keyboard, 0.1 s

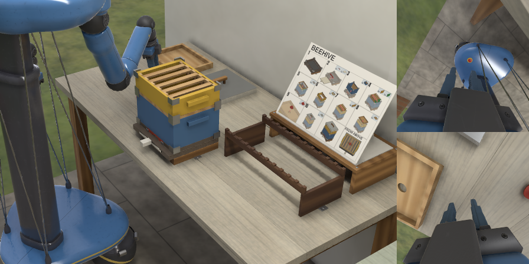R -190 1307 2558, 12 98 13, -26 16 -95, 36. L -709 1383 2409, 0 100 1, 90 1 -44, 32. Base. Camera 1381, 0 54 84, 100 -1 0

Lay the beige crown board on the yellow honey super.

R> d3 w12 e3 j2
